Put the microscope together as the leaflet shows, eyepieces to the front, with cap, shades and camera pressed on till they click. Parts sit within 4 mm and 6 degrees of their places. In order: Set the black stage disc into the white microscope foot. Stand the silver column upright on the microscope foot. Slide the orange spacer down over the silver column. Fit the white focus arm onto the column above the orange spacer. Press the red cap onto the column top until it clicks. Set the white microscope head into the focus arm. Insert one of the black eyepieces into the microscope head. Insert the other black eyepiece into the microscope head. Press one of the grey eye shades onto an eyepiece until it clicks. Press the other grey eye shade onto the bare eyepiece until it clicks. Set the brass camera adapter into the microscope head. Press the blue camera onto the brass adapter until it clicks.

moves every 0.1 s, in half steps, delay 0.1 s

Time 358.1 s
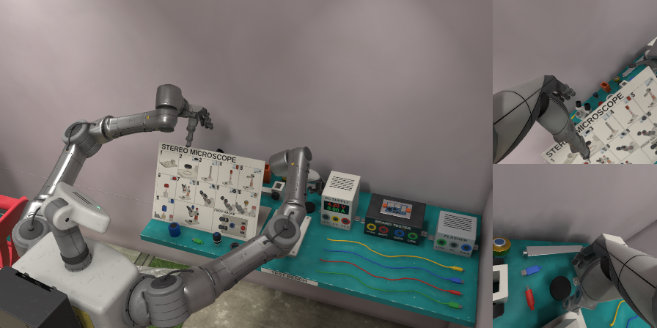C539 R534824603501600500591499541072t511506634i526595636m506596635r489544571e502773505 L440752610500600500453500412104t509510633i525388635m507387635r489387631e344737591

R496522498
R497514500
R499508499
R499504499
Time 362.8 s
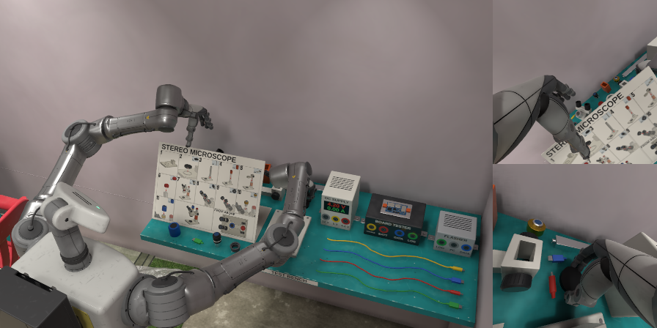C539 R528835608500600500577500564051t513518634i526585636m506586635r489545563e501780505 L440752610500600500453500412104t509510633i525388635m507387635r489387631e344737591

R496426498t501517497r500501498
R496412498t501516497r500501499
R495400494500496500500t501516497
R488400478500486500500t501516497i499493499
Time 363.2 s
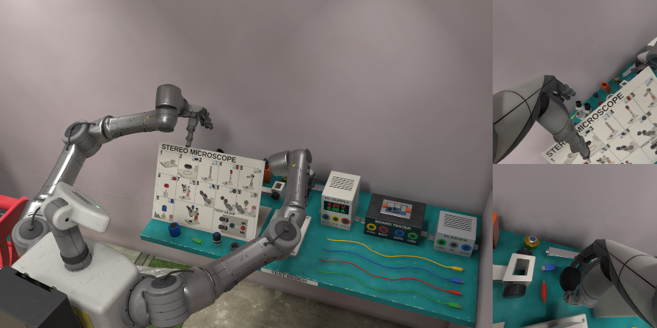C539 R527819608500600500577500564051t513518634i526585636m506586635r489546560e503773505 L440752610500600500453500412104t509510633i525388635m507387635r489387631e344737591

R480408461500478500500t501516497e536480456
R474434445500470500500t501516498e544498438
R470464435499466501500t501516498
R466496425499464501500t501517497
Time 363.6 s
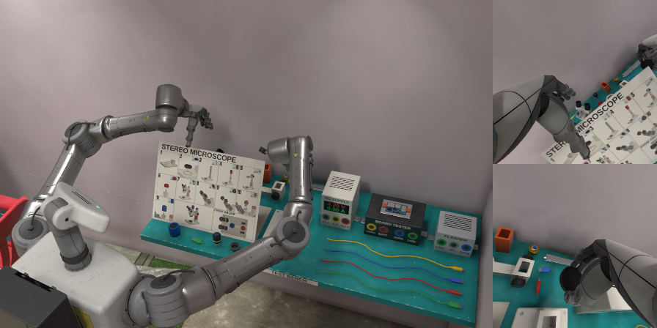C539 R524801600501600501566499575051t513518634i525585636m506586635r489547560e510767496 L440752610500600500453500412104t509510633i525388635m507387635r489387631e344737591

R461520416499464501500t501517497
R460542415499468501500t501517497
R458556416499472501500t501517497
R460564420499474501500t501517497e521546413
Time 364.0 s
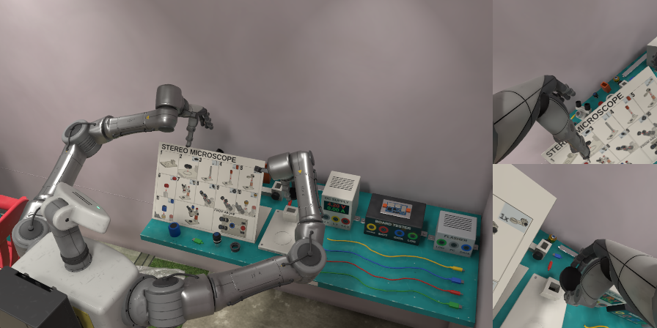C539 R517804583502600501545499589051t513518634i525585636m506586635r489547560e519772478 L440752610500600500453500412104t509510633i525388635m507387635r489387631e344737591

R462568423500476503500t501517497e515544416
R468568429498478504500t501517497
R470562438497482503500t501517497
R479554459499488501500t501517497m500490498
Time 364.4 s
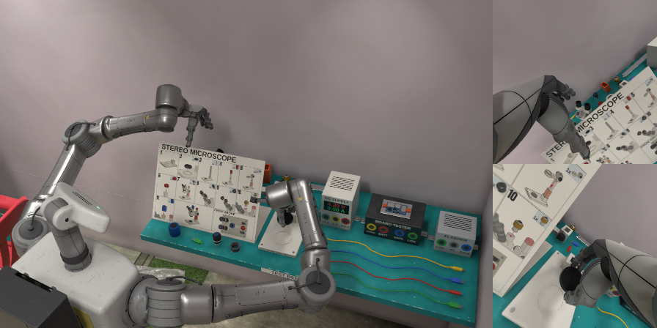C539 R509818567501600501528499596051t513518634i525585636m506586635r489547560e523780460 L440752610500600500453500412104t509510633i525388635m507387635r489387631e344737591

R488544481t501517497
R495532494t501517497
R497522497t501517497
R499514499t501517497
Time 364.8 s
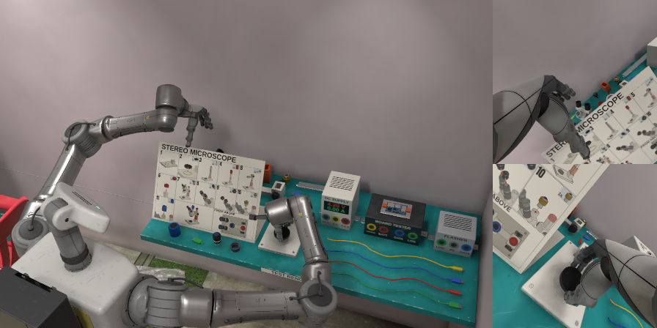C539 R507827562500600501523499597051t513518634i525585636m507586635r489547560e523783454 L440752610500600500453500412104t509510633i525388635m507387635r489387631e344737591

R497508500t501517497
Rt501517497
Rt501516497
Rt501516497
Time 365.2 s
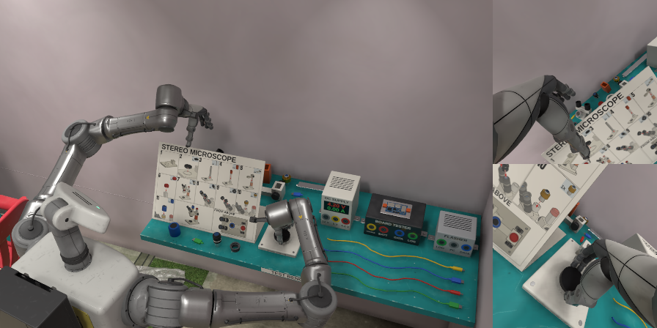C539 R507830561500600500523500597051t513518634i525585636m507586635r489547560e523785454 L440752610500600500453500412104t509510633i525388635m507387635r489387631e344737591

Rt501517497
Rt501517497
Rt501517497
R497500500t501517497
R497500500500500497500t501516497
R497502500t501516497
R496500501500500497500t501516497
R497502503500500497500t501517497
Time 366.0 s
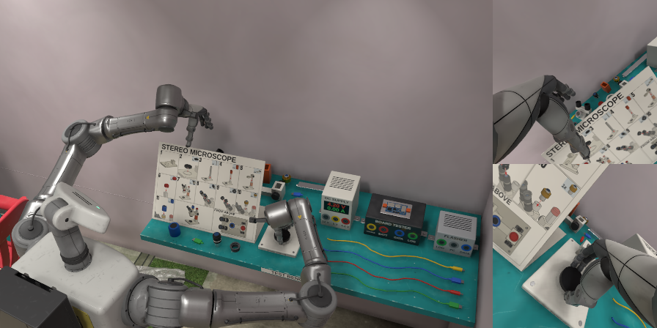C539 R507830562501600500523499597051t513518634i525585636m507586635r489547560e523785454 L440752610500600500453500412104t509510633i525388635m507387635r489387631e344737591

R499500501500500497500t501517497
R499500501500500497500t501517497
R497500500t501516497m500490497
R497502500t501516497
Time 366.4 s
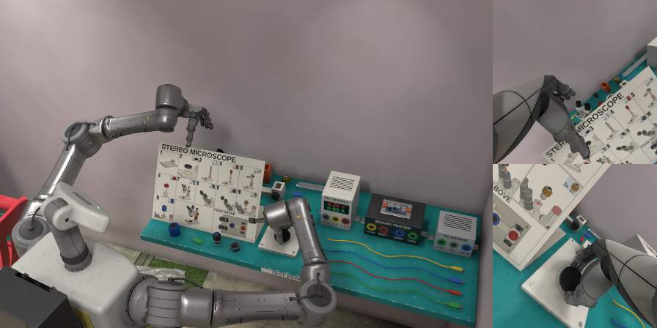C539 R507831562503600500523499597051t513518634i525585636m507586635r489547560e523785455 L440752610500600500453500412104t509510633i525388635m507387635r489387631e344737591

R497506500t501516497
R497508500t501517498
Rt501517498
Rt501517498m500491498
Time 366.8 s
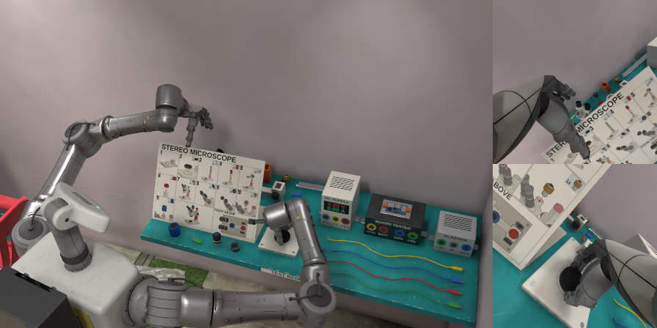C539 R507832562503600500523499597051t513518634i525585635m507585634r489547560e523785455 L440752610500600500453500412104t509510633i525388635m507387635r489387631e344737591

Rt501517497
Rt501517497
Rt501517497
Rt501517497 Lr500502500
Rt501517497 Lr499521500
Rt501517497 Li501500500r499555485
Rt501517497 Lr500563458
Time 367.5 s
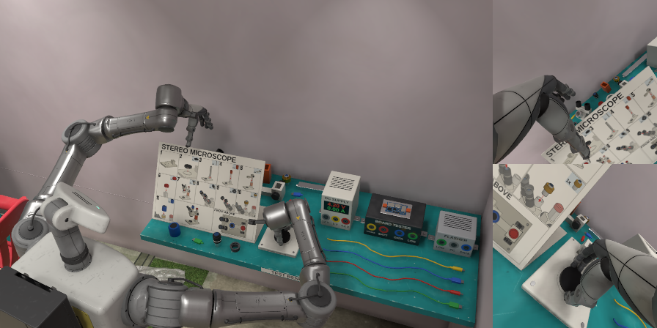C539 R507832562503600501523499597051t513518634i525585635m507585634r489547560e523785455 L440752610500600500453500412104t509510633i525388635m507387635r488392632e344737591

Rt501517497 Lr501545444
Rt501517497 Lr502517456
Rt501517497
Rt501517497
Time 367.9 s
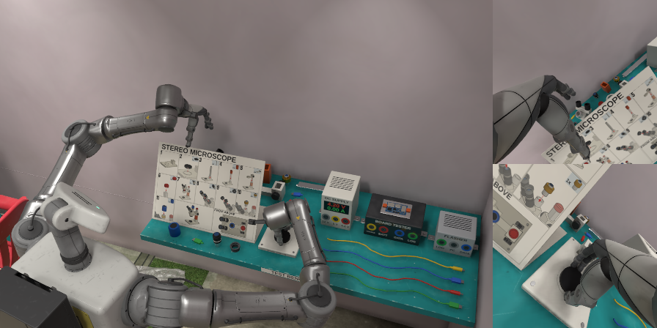C539 R507832562503600501523499597051t513518634i525585635m507585634r489547560e523785455 L440752610500600500453500412104t509510633i526388635m507387635r489457578e344737591

Rt501513499i500495500m500493499 Lr500499498
Rt500504500i500498500m500498500 Lr500499499
Rt500499500i500501500m500501500
hold
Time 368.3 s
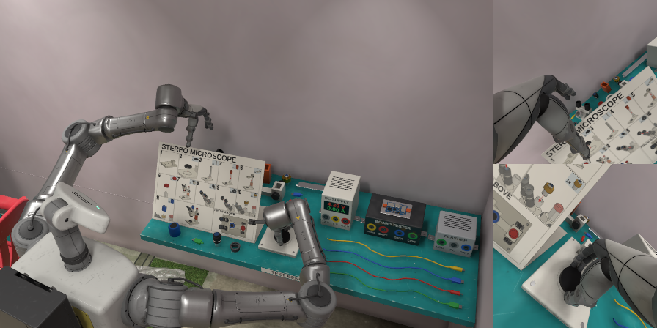C539 R507832562503600501523499597052t513517634i526585636m507585635r489547560e523785455 L440752610500600500453500412104t509510633i526388635m507387635r489456571e344737591

Ri500501500m500501500
Rt500499500i500501500m500501500
R497496500t500497500i500503500m500503500
R497480500t499492500i500508500m500508501r500499503
R497464500500502500500i500507500m500508501r500499506
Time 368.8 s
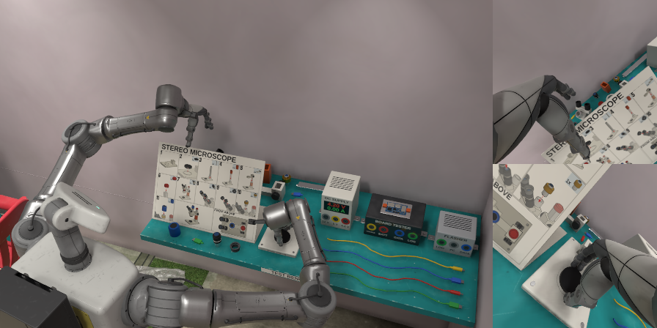C539 R507831562503600500523499597058t513514634i526588636m507588634r489546560e523785455 L440752610500600500453500412104t509510633i526388635m507387635r489456571e344737591

R496468498501510501500i500504500m500505501
R499480499500520503500m500501500r500499506
R500490500500526503500m500499500r500499505
R499496501500526503500r500498504
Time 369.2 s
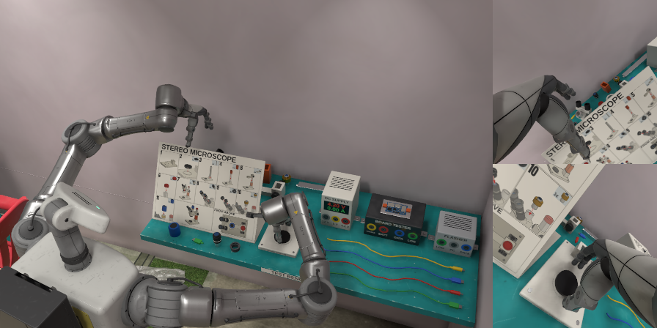C539 R507826562502600500533499594070t512508634i526594636m507595635r489545567e523782456 L440752610500600500453500412104t509510633i526388635m507387635r489456571e344737591

R497500500500522503500r500499503
R496500498500516503500t500501500
R499500499500508500500
R499498499
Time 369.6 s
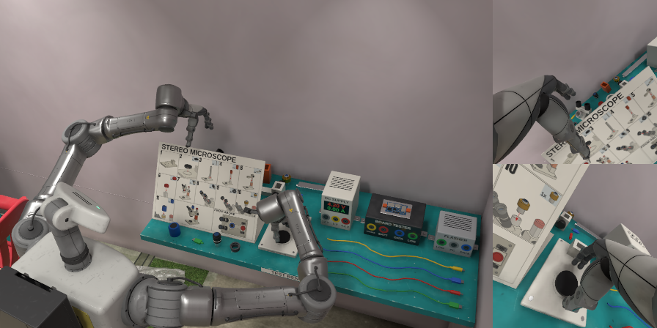C539 R507826562499600500547500588070t512508634i526594636m507594635r489544571e523783458 L440752610500600500453500412104t509510633i526388635m507387635r489456571e344737591

hold
R497498500
hold
R497492500e499500496 L497492500e509492498
R497480500e500488494 L497480500e509480498
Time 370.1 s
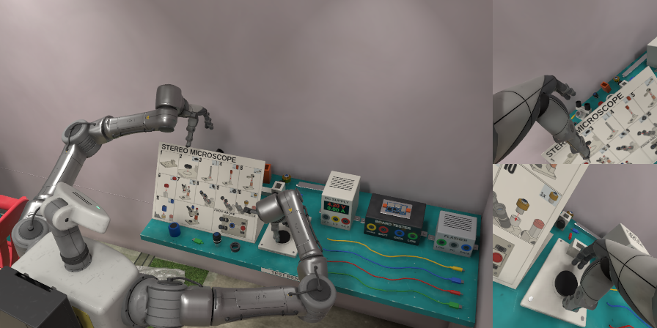C539 R507826562500600500547500588069t512508634i526594636m507594635r489544571e523783458 L440752610500600500453500412104t509510633i526388635m507387635r489456571e344737591

R497466500e500472494 L496466498e509468498
R496454498e500460494 L496456498e509458498
R496446498e502452496 L496446498e510450496
R499454499e502456493 L496454498e510454496
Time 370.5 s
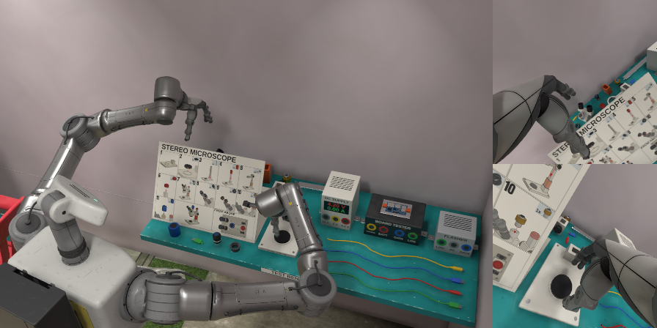C539 R507817562500600500547500588069t512508634i526594636m507594635r489544571e523777458 L440744610500600500453500412104t509510633i526388635m507387635r489456571e344731591

R499462499e500462494 L497462500e509460498
R497462500e500462494 L497462500e509460498
R497458500e500462494 L497460500e509458498
R497458500e500460494 L496458498e509458498
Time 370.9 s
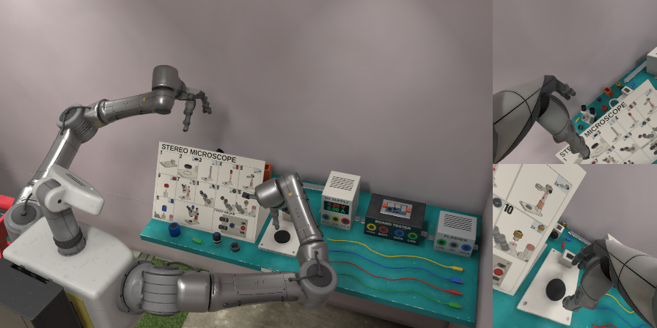C539 R507808562500600500547500588069t512508634i526594636m507594635r489544571e523768458 L440735610500600500453500412104t509510633i526388635m507387635r489456571e345722590

R497460500e500460494 L496460498e509458498
R497460500e500462494 L497462500e509460498
R497460500e500462494 L497462500e510460499
R497460500e502460493 L496460498e510458499
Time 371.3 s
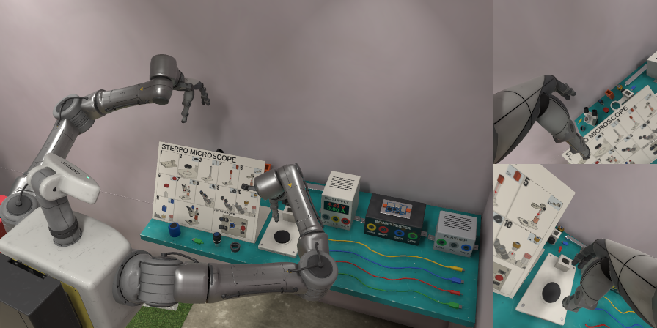C539 R507800562500600500547500588069t512508634i526594636m507594635r489544571e523759458 L440726610500600500453500412104t509510633i526388635m507387635r489456571e345713590

R497458500e502458493 L496458498e509456498
R497462497e502462493 L496462498e509460498
R497474497e500470492 L496474498e508468500
R497488500 L497488500e508482500
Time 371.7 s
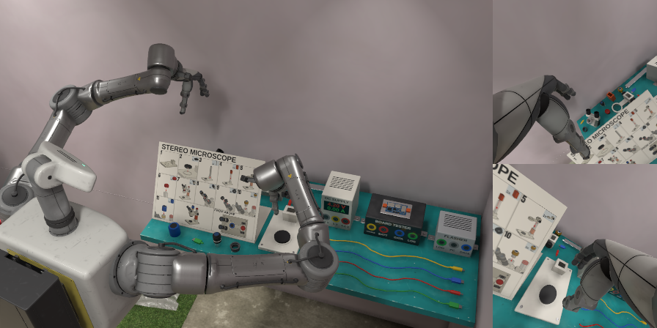C539 R507791562500600500547500588069t512508634i526594636m507594635r489544571e523750458 L440718610500600500453500412104t509510633i526388635m507387635r489456571e344704591

hold
hold
hold
hold
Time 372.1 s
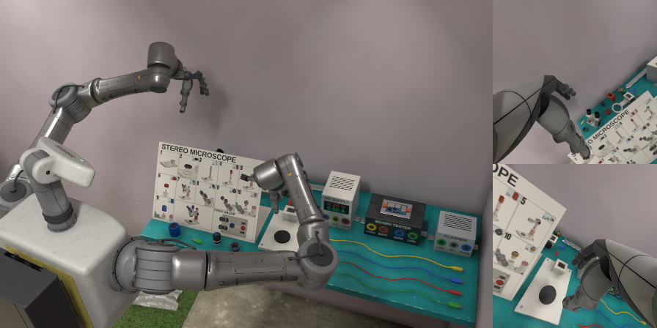C539 R507791562500600500547500588069t512508634i526594636m507594635r489544571e523748458 L440717610500600500453500412104t509510633i526388635m507387635r489456571e344703591

hold
B501495498
B503486494
B506475489
B509464484
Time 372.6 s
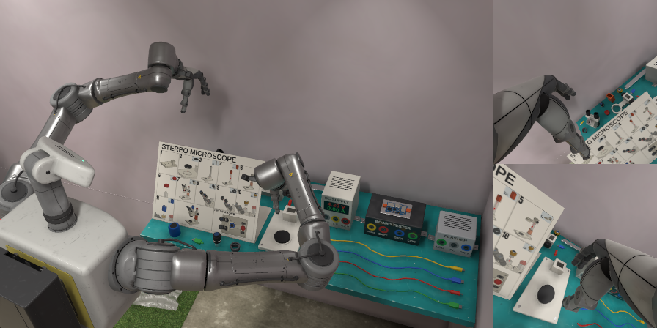C539 R509791561500600500547500588069t512508634i526594636m507594635r489544571e525748456 L442717610500600500452500412104t509510633i526388635m507387635r489456571e348702590

B510454480
B511447477
B512442475
B513439473
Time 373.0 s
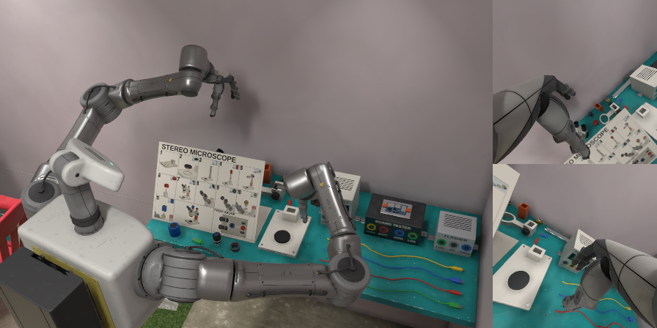C539 R534791547500600500552500585069t512508634i526594636m507594635r489544571e543748441 L471718599500600500447500415104t509510633i526388635m507387635r489456571e375702586

B514438473
B514439473
B513442475
B511446476
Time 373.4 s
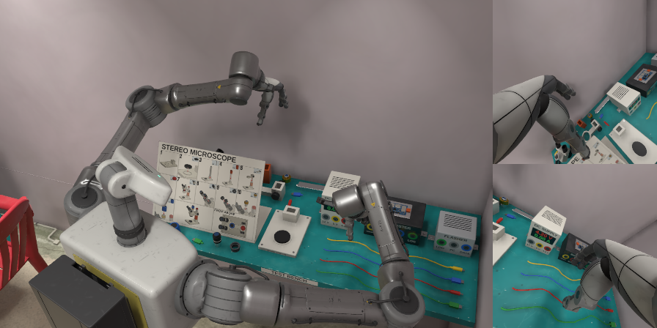C539 R568791526500600500559500581069t512508634i526594636m507594635r489544571e568748419 L509718582500600500441500420104t509510633i526388635m507387635r489456571e411702577

B510453480
B509461483
B507470487
B504481491
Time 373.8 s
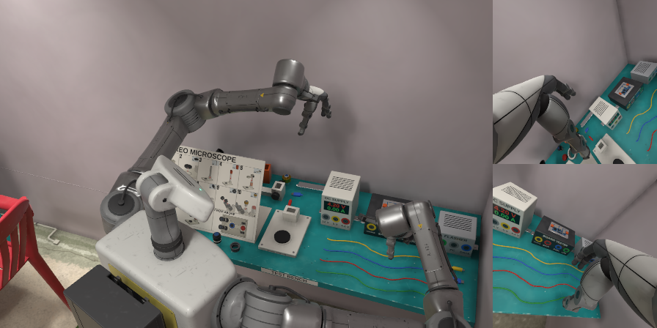C539 R593791506500600501564500577069t512508634i526594636m507594635r489544571e586748400 L537717566500600500436500423104t509510633i526388635m507387635r489456571e439702568

hold
hold
hold
hold
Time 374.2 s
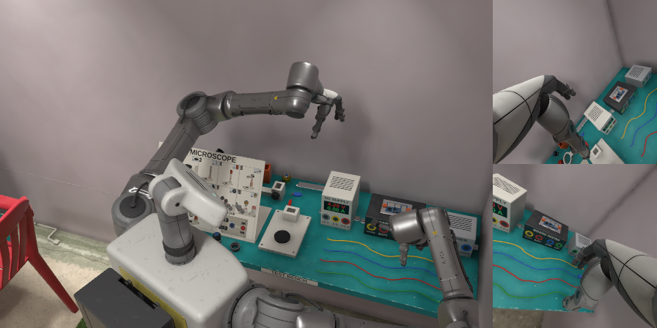C539 R598791502500600500565500576069t512508634i526594636m507594635r489544571e590748395 L544717563500600500434500424104t509510633i526388635m507387635r489456571e446702566

hold
L505500493
hold
hold
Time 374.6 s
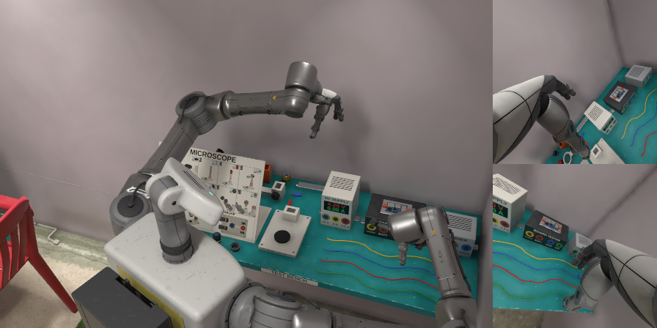C539 R598791502500600500565500576069t512508634i526594636m507594635r489544571e590748395 L544718563500600500434500424104t509510633i526388635m507387635r489456571e446702565

hold
hold
L498518510498496499500t500497501i500502501m500501500
L497540522499490497500t501493501i500506501m500505500
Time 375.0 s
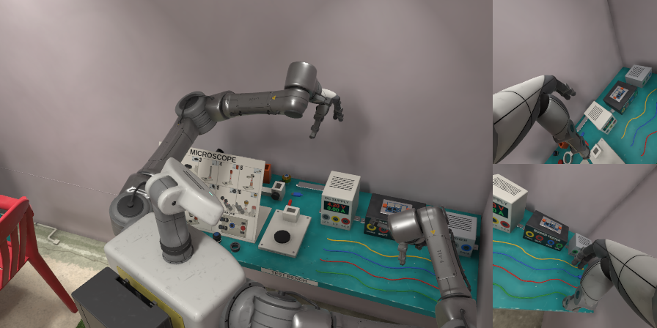C539 R598791502500600500565500576069t512508634i526594636m507594635r489544571e590748395 L543717563500600500435500424104t509510633i526388635m507387635r489456571e446702565

L495562538498484496500i500505501
L495576550496480495500i500502500m500505500
L494586554495478494500t500498499i500497498m500505500
L492588553496478495500i500495498
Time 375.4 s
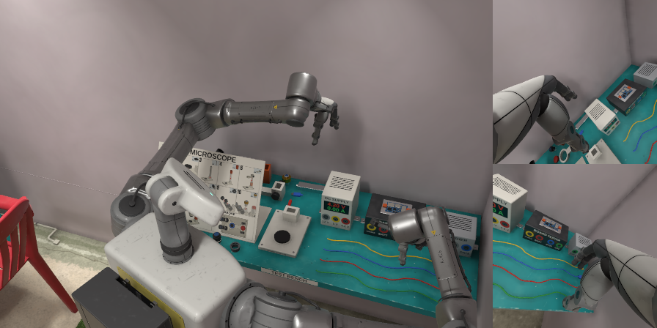C539 R598791502500600500565500576069t512508634i526594636m507594635r489544571e590748395 L543730571502600498443500418092t510503634i525397638m506392635r489456571e444710568

L494588551497478493500t500501500i500492498m500501500e490552508
L495588553497476493500t500487501i500499499m500506500r500500499
L494588554497476493500t500499500i500493498m500501500r500501500
L494588554496478495500i500499499r500500501
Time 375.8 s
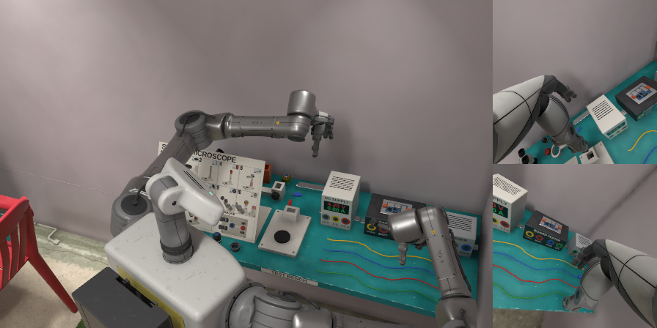C539 R598791502500600500565500576069t512508634i526594636m507594635r489544571e590748395 L543750582507600496458499409090t510501634i525393637m506396635r489456571e441722570

L494588554496478495500i500501499r500500501
L495588553496478492500e502546497
L495590553496476492500i500504500
L494588554497476493500
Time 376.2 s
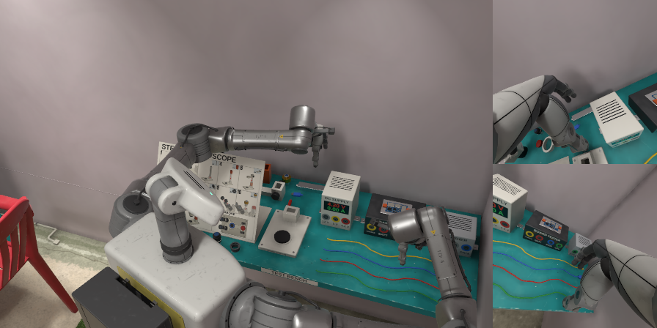C539 R598791502500600500565500576069t512508634i526594636m507594635r489544571e590748395 L543770594512599493474497404089t510501634i525395636m506397635r489457572e440733570

L495586553497478493500
L494588551497478493500
L494588551497478493500
L495588553497476493500e529538479
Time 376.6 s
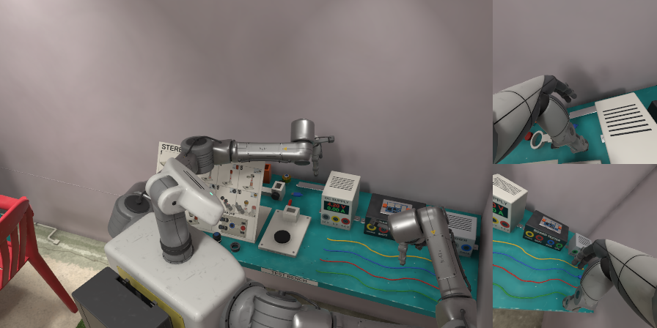C539 R598791502500600500565500576069t512508634i526594636m507594635r489544571e590748395 L542789606517598493491494401088t510501634i525397636m506397635r489457572e442744567

L495586553497476493500
L495586553497478493500
L495580545499480494500
L497570537499484494500
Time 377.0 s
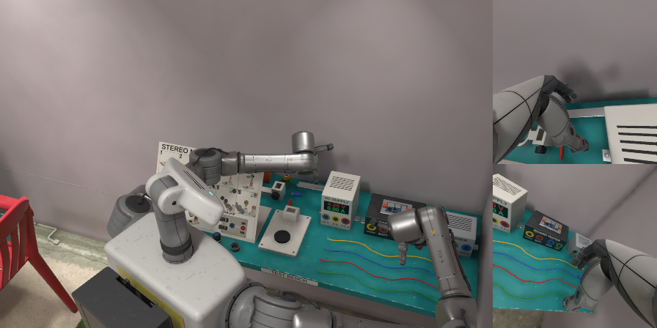C539 R598791502500600500565500576069t512508634i526594636m507594635r489544571e590748395 L542809618522597493507491401088t510501634i525397636m506397635r489457572e448752562

L497556522499490497500
L497542508501494498500
L497526501
L497516498
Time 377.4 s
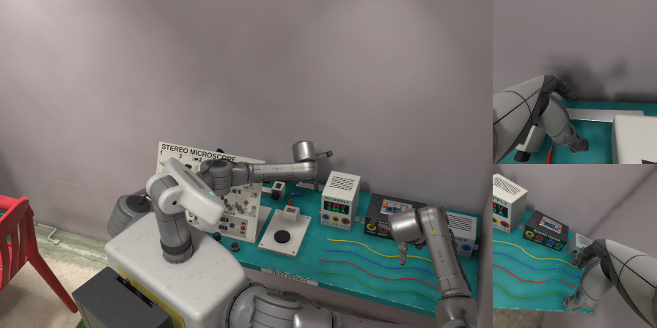C539 R598791502500600500565500576069t512508634i526594636m507594635r489544571e590748395 L542823624525597493516489402088t510501634i525397636m506397635r489457572e455758556

L497508498
L497506498
hold
hold
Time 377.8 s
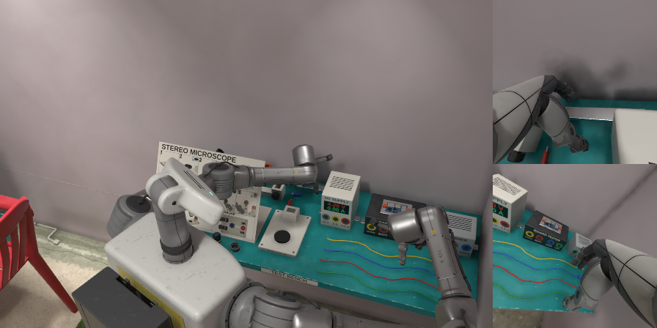C539 R598791502500600500565500576069t512508634i526594636m507594635r489544571e590748395 L542826624525597494516490402088t510501634i525397636m506397635r489457572e456760555

hold
hold
hold
L493496495
hold
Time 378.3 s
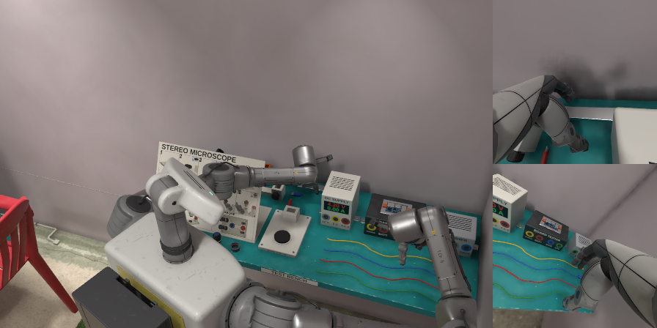C539 R598791502500600500565500576069t512508634i526594636m507594635r489544571e590748395 L542826624525597494516490402088t510501634i525397636m506397635r489457572e456760555

L492496497
hold
hold
L497500498
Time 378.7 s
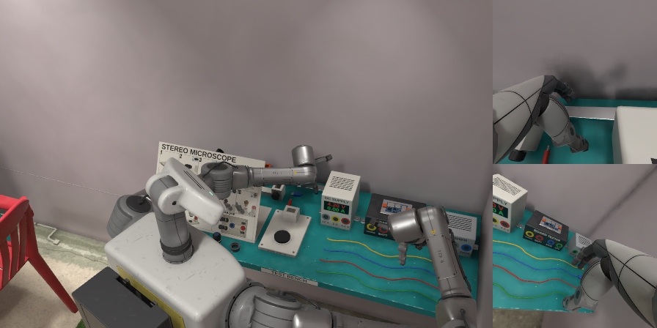C539 R598791502500600500565500576069t512508634i526594636m507594635r489544571e590748395 L541825623525597494516490402088t510501634i525397636m506397635r489457572e455760556

L498506499
L498512499
L497514498
L496514499
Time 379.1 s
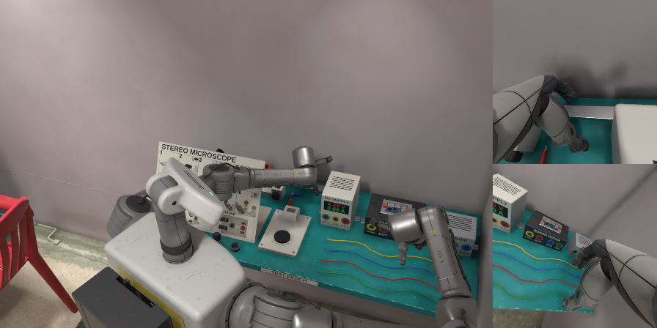C539 R598791502500600500565500576069t512508634i526594636m507594635r489544571e590748395 L542828623525597494516490402088t510501634i525397636m506397635r489457572e457760555

L496516499500500500500
L495514497
L495506497
hold
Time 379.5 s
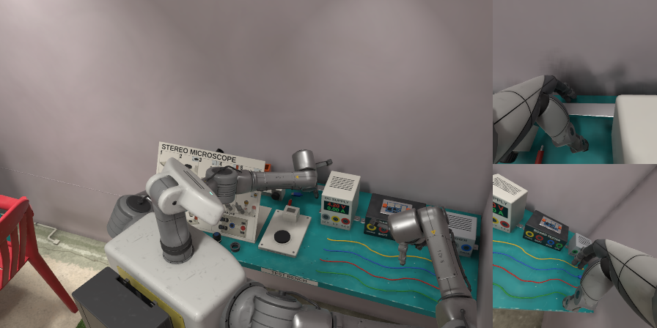C539 R598791502500600500565500576069t512508634i526594636m507594635r489544571e590748395 L542831624525597494516490402088t510501634i525397636m506397635r489457572e459762552

L495496494500498500500
L494498491500496500500
L495498489500494500500
L494498488500494500500
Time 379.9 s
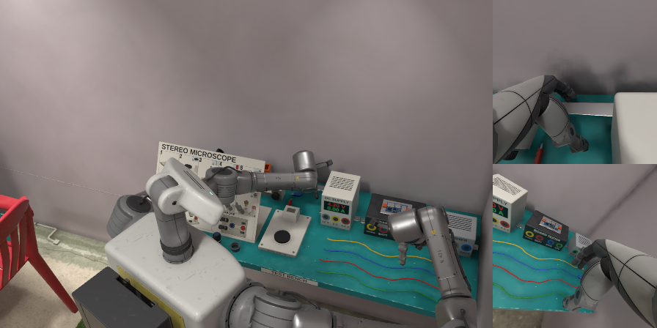C539 R598791502500600500565500576069t512508634i526594636m507594635r489544571e590748395 L542831623525597495518490402088t510501634i525397636m507396635r489457572e458762552

L494498488500494500500
L495496489500494500500m500501500
L496496488498494499500
L495498489498494499500
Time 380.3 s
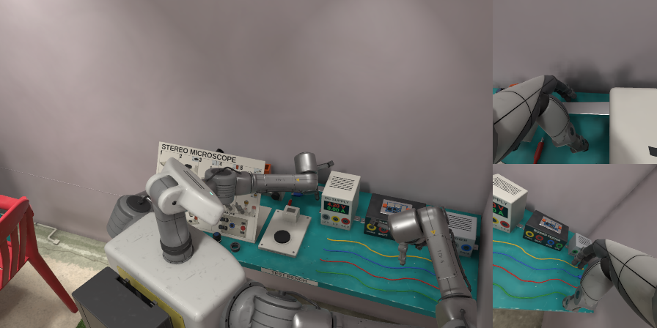C539 R598791502500600500565500576069t512508634i526594636m507594635r489544571e590748395 L542831621525597496522490403089t510501634i525397636m507396635r489457572e458763552

L492498490500494500500
L495496489500494500500e509494497
L496486495
L496474499m500502500
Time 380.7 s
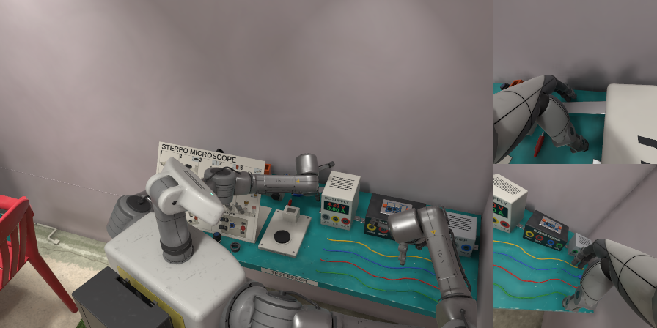C539 R598791502500600500565500576069t512508634i526594636m507594635r489544571e590748395 L541831619525597497526490404089t510501634i525397636m507396635r489457572e457763553

L497468501m500501500
L496472502
L497482501m500499500
hold
